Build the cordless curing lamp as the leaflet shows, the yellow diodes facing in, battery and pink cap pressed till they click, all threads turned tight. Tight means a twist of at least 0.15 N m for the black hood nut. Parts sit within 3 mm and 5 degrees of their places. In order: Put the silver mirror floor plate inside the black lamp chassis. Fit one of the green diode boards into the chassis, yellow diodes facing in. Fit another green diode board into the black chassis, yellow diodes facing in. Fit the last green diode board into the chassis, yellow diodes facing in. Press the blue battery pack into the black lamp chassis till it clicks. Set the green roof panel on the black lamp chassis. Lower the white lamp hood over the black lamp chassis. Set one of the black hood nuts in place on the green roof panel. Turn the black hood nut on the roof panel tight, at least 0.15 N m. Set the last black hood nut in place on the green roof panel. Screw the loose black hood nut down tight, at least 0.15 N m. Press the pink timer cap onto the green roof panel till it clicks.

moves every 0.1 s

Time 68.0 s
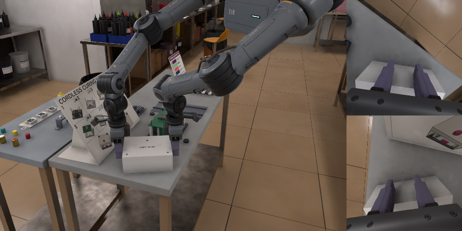C526 R450667496500600500491500600040e478555549 L505667501501600500509500400040e535566442

R508500500
R508501500500499499500
hold
hold
R508486500 L493485499e494491496
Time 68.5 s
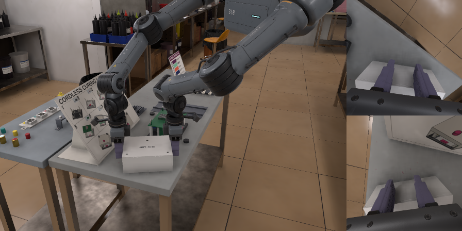C526 R450667496499600500491500600040e478555549 L505667501501600500509500400040e535566442

R508470500 L493469499e492485491
R506457499 L490455499e491482488
R507452499499500499500 L491449498e486474487
R509457504499504499500 L494453495500504501500e482465486
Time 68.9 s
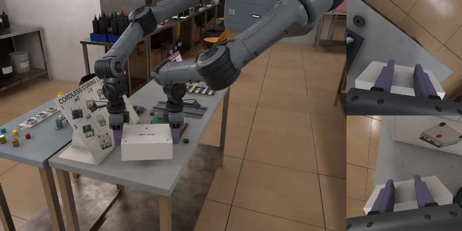C526 R450650496499600500491500600040e472547557 L505651501501600500509500400040e531559437

R511466510500509498500 L496462492500510501500e485467485
R513480516500516498500 L497477486501517500500e493477483
R514493521499521498500 L496489481501522500500
R516499522499524498500 L493495480500524501500
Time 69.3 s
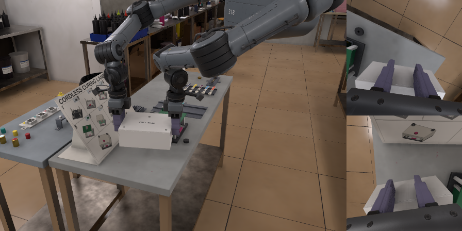C526 R452640503499600500514500599040e469544568 L506641495501600500485500401040e528549430

R518500522499524499500 L491496481501525501500
R520500521500524499500 L490497483501525501500
R522500519499524499500e502499524 L488497484501525501500
R524500518499524499500e500494522 L487497487501524501500
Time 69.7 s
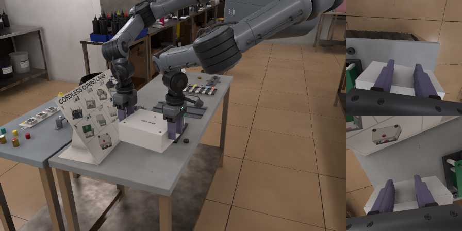C526 R457640514499600500551500586041e470545581 L505641486501600500449500414041e529544423

R525499516499524499500 L485497488501524501500
R527499514499524499500 L484497490501525501500
R528499513499524499500 L483497492501525501500
R528499511499524499500 L482497495501524501500e493486504
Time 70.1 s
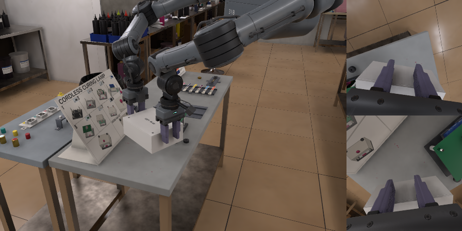C526 R466640523499600500579500561041e472545591 L500641479501600500421501439041e529540420

R528499508499524499500e503500511 L481497497501524501500
R529499506499524500500e501497508 L480498499501525501500
R529498504499524500500e502500506 L480498501501525501500
R528499502499523499500 L481498505501524500500
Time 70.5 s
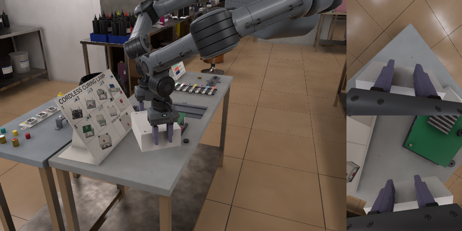C526 R478640529499600501596500527041e474545597 L493641476501600500404500473041e526535422

R526499499499521499500 L483498506501522500500
R521498497499517500500 L486498508501517501500
R515498495499512500500e499500496 L490499508501512501500
R507498494499506500500e497497495 L494499509501507500500
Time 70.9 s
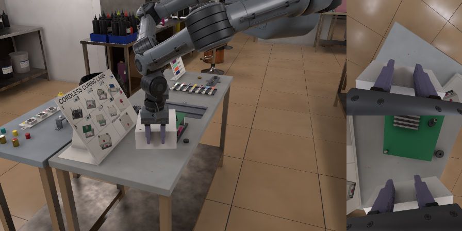C526 R486641531500600501600500502041e476547598 L487641476501600499400501498041e524532426

hold
L500498508
hold
hold
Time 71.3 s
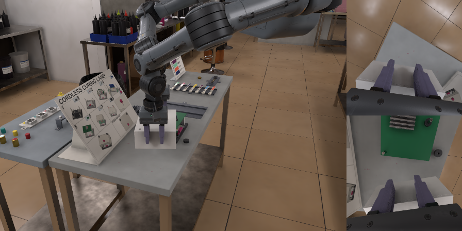C526 R487641531500600501600500498041e475547598 L486640476501600499400501502041e523532427

hold
B500499499
R500498493 B499499497
B498498496
B498497495
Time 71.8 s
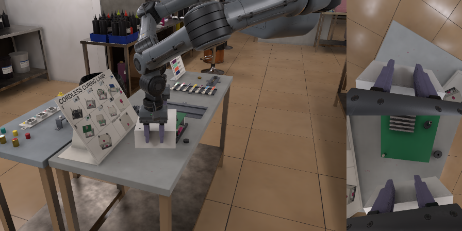C526 R488641532500600501600500497041e476547599 L486640477501600499400501503041e523532428

B497496493
B497496492
B497496491
B496495490
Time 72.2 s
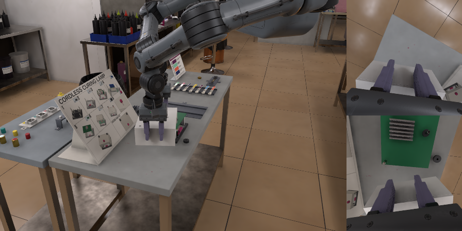C526 R489641537500600501600500495041e478547604 L486640482501600499400501505041e521532431

R499497493 B495494489
B495493488
B495493487
B495493486
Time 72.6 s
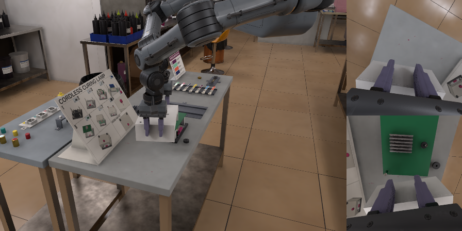C526 R490641544500600501600500491041e482547611 L485640490501600499400501509041e519532437

B495493485
B494492485
B494492485
B494492484
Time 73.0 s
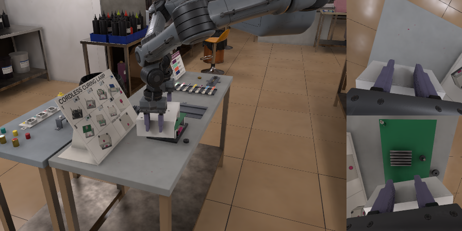C526 R492641553500600501599500486041e488547620 L485640498501600499401501514041e516532444

B493492483
B493492483
B494491484
B494491484
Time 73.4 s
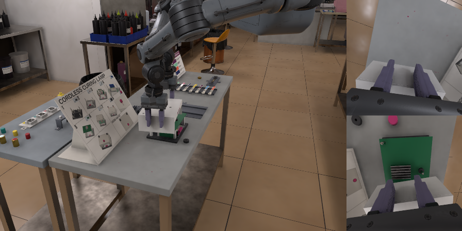C526 R495641562500600501598500481041e494547629 L485640508501600499402501519041e513532452

B494492484
B494492484
B494492485
B494492485
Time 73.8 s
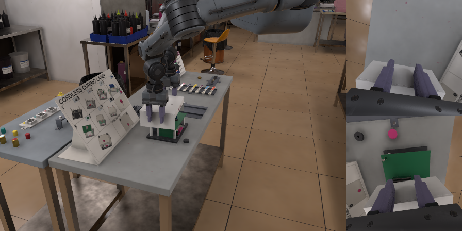C526 R498641571500600501597500476041e501547638 L486640517501600499403501524041e511532460

B494493485
B494493486
B495493488
B496494489
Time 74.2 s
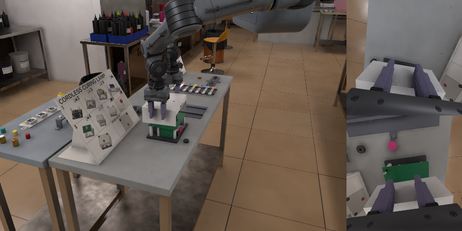C526 R502641577500600501596500473041e507547645 L487640524501600499404501527041e510532467

B496495489
B496495490
B497495491
B497496492
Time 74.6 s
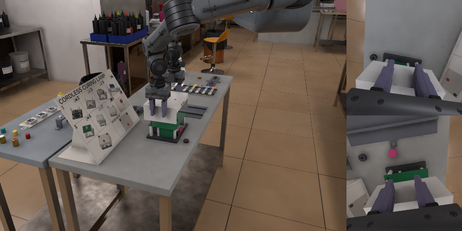C526 R504641583500600501595500470041e511547650 L487640531501600499405501531041e509532472

B497497494
B498498496
B499498497
B499499497
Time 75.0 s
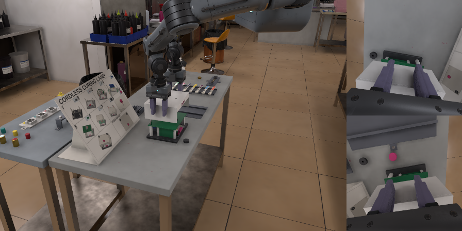C526 R505641585500600501595500468041e514547653 L488640533501600499405501532041e508532475

hold
hold
hold
hold
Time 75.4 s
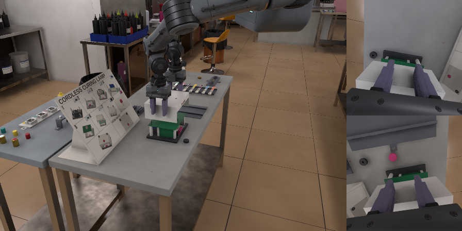C526 R505641585500600501595500468041e514547653 L488640533501600499405501532041e508532475

hold
R498502495 L503503509
R498506496499499501500 L504508510502500501500
R499513496 L504514510
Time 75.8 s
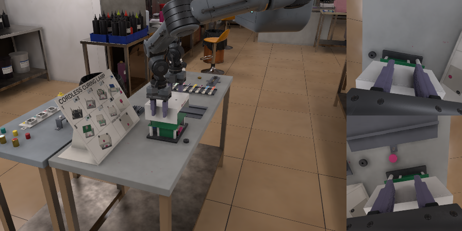C526 R506642586500600501595500469041e515547653 L488642534500600499405500532041e509533476

R498518494 L503519508
R498522494 L502523508501500500500
R497523494 L502524508
R498522494 L503522508
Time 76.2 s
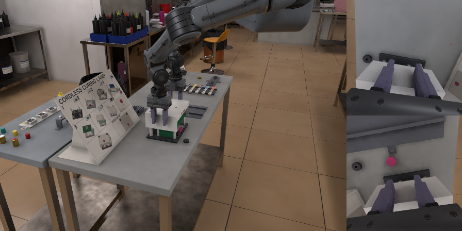C526 R506654586500600501595500469041e516552652 L488654534500600499405500532041e510540479

R498519493 L503519507
R498513493 L502515507
R497508493 L502510507
R497503494 L502504508
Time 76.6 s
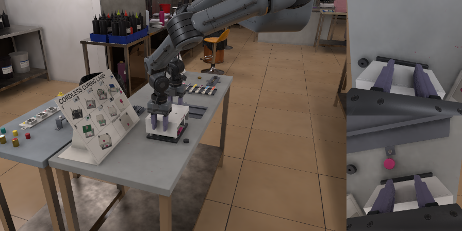C526 R506660586500600501595500469041e517555650 L488660534500600499405500531041e512544481

R498500493
hold
R498498493
L502499507
R497499493 L502500507
L502501507
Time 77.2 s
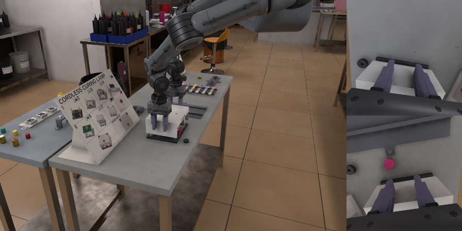C526 R506660586500600501595500468041e517555650 L488660534500600499405500532041e512545481

R498500493 L503502507
R498501493 L503503507
R498502493 L503503507
R497502493 L502503507
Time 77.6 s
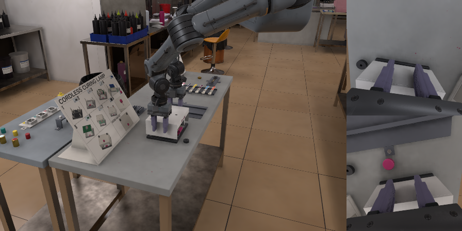C526 R506661586500600501595500469041e518556650 L488661534500600499405500532041e512546481

R497503494 L502504508
R498503494 L502504508
R498503494 L503504508
R498503493 L503503507
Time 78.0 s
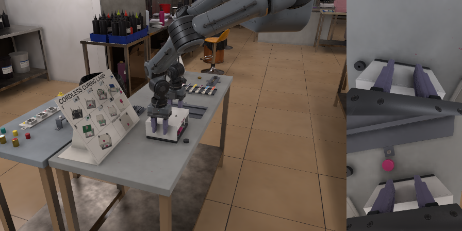C526 R505664586500600501595500469041e518557649 L488664534500600499405500531041e513547482

hold
L502500508
hold
hold
R500499500 L500500500
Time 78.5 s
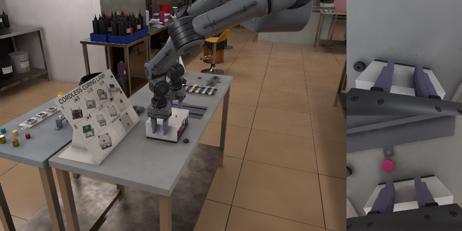C526 R506664586500600501595500469041e518557649 L488664534500600499405500531041e513547483

R502497506 L499499492500500500500
R502486507e499490508 L505495481499498500500e497492483
R501473501501498500504 L514490473500497500500
R502466488500487500500 L523488462500496500500
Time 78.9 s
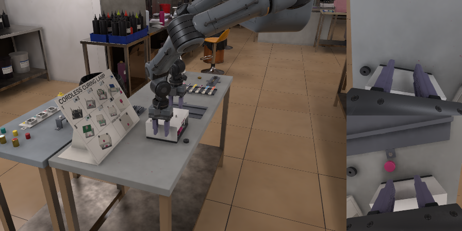C526 R506658587499600500595501470040e518553652 L491662527500600500404500530040e512545474

R505467476500474500500 L530489453500495500500
R509478462500465500500 L533490450500494500500e511487445
R512491450500461499500 L533489449500494499500
R512498446501460499500 L533489449500494499500
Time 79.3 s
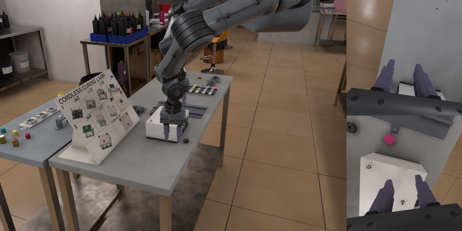C526 R510648572500600499598500518044e509552641 L504657505500600500402500521040e517539450

R513500445501460500500e480505443 L533489450500494500500
R513501445500461500500e484502442 L534489450500495500500e535493446
R513504447500460500500e489502443 L533489450500495500500e541493447
R511512454500459500500 L533489450500494499500e546491450
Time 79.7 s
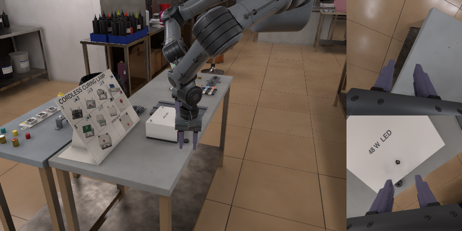C526 R514648551500600500575500566044e502554615 L517653486500600500401500514040e531535426

R509521462500461500500 L533489450500494499500e553491453
R506529475500474500500 L533489450500494500500
R504533485499487500500 L534490450500494500500e563488463
R502531493 L533489451500494500500e567486469
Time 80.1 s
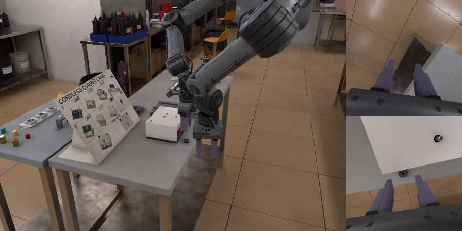C526 R518661535500600500535500594044e504558600 L533647460500600500400500504040e557530407

R501525498 L532489450500495500500
R500514499500500500500 L532489449500495500500
L533490450500494500500
L532490452500494500500
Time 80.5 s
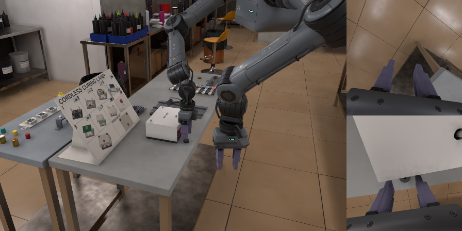C526 R518668534500600500534500594044e506561598 L547642438500600500400500495040e586521399

L530490455500495500500
L524492464500496500500
L517494474500497500500
L508497486500498500500
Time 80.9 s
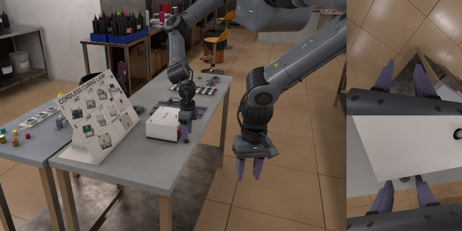C526 R518668535500600500534500594044e506561598 L558638422500600500401500489040e606515399

hold
hold
hold
R500508500
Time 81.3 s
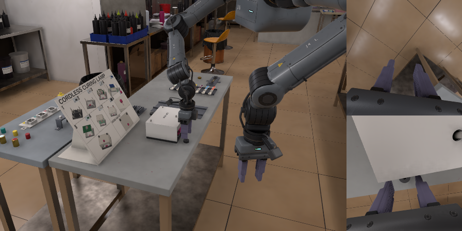C526 R518667535500600500534500594044e506561598 L559638421500600500401500488040e607515399

R500516501
R501518501
R501515500500500500473
R500510499
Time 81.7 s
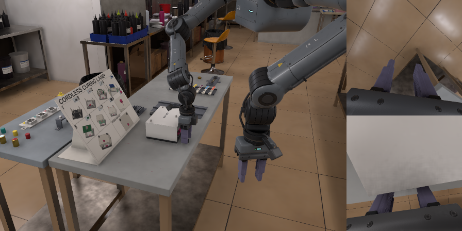C526 R518674535500600500534500594044e509564597 L559638421500600500401500488040e606515399

R500505500
R500502500
R500501500
hold
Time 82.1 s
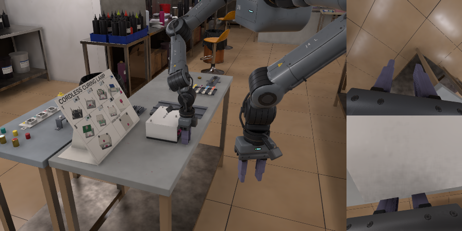C526 R518676535500600500534500594025e509565596 L558638421500600500401500488040e606515399

hold
hold
R500500500500500500493
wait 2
R500485500
R499469500
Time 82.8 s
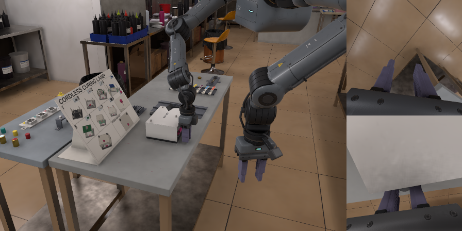C526 R518671535500600500534500594024e508564597 L559638421500600500401500488040e606515399

R496456501
R494450502500498500500
R489458503500486500500e482472505
R484471504501472500500
